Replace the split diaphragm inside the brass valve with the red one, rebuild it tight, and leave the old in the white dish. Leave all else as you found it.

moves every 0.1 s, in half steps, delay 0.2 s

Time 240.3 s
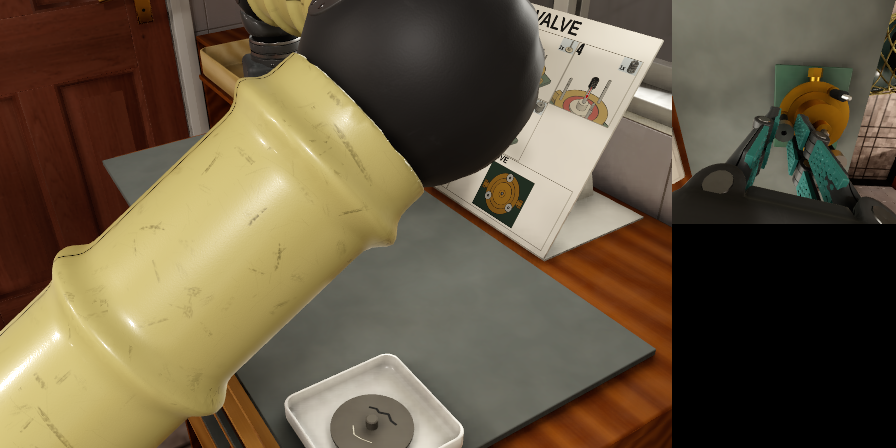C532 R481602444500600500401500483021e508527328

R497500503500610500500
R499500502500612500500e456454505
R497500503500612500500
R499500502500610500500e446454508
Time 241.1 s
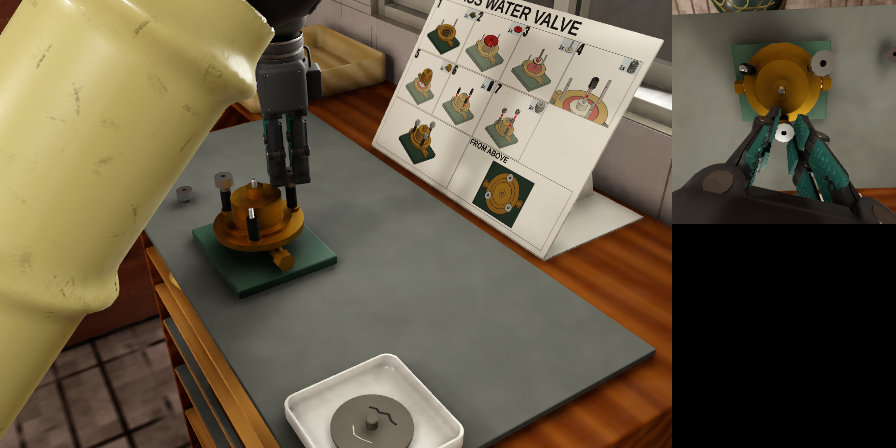C532 R481602444500600500492500600021e489507330

R497500503500568500515
R498500501500480500509
R500500500499414498500e554530486
R502498499502392499500
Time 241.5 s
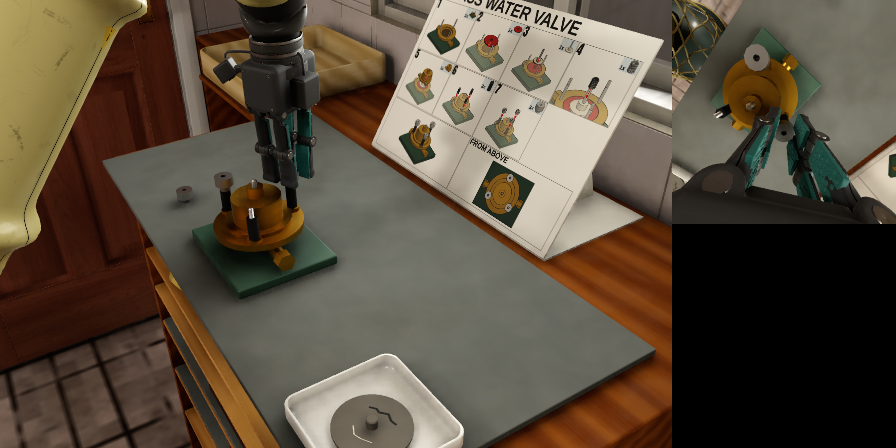C532 R481602444500600500560500580024e476499333

R500498500500390500500e569546486
R498500501500390500500
R500502500500390500500e560550493
R502500499500390500500
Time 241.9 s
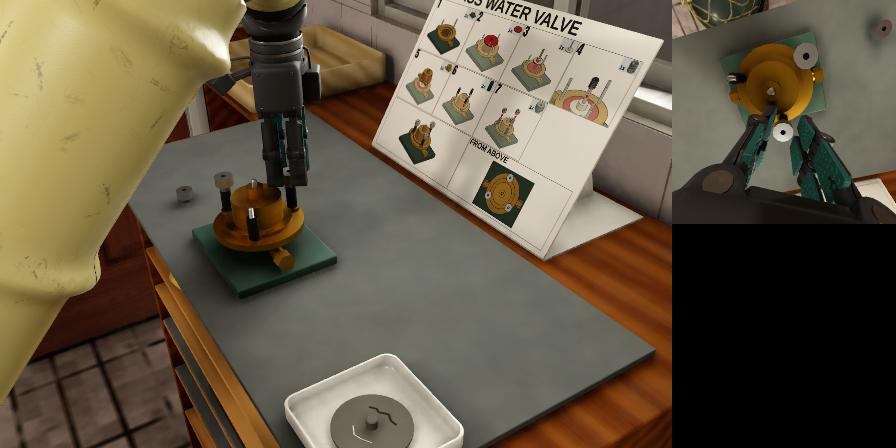C532 R481601444500600500492500600030e489507330

R500500500500388500500e551550495
R498500501499388498500
R500500500499390498500e544548500
R500500500500390500500
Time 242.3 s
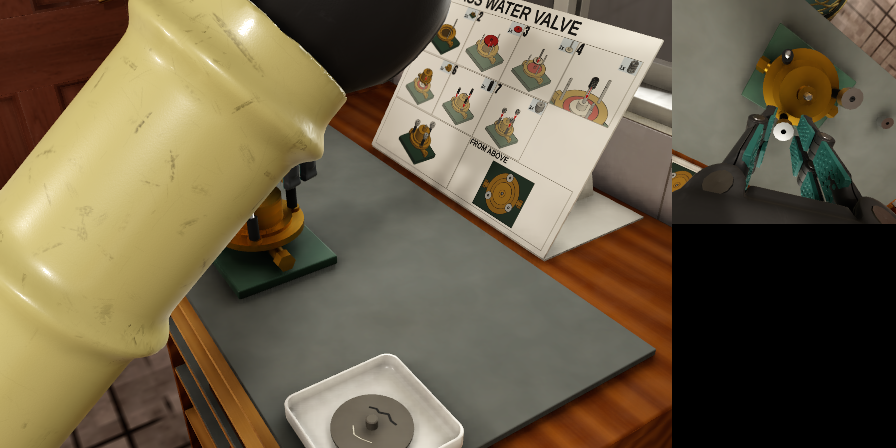C532 R481601444500600500420500561030e501517328

R500502500500390500500e537548499
R498502501500390500500
R500500500500390500500e530544504
R500498500500392500500
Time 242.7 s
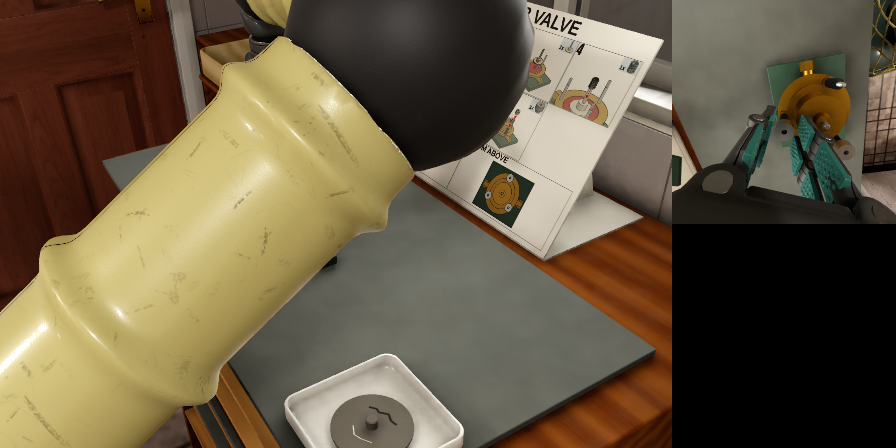C532 R481602444500600500402500482030e509527328

R500500500500394500500e524540503
R498502501499396498500
R498502501499396498500e521540506
R498500501500394500500
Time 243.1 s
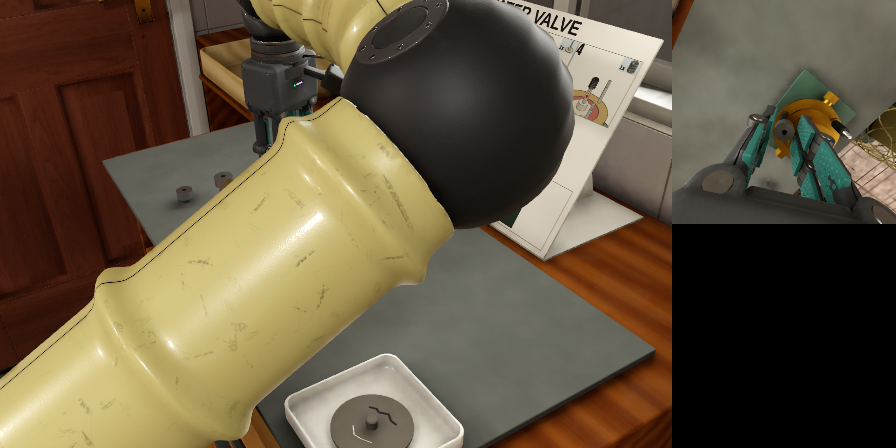C532 R481601444500600500446500416030e515536329

R500500500500394500500e518538505
R500500500500396500500
R500500500500396500500e516534504
R499500498500394500500
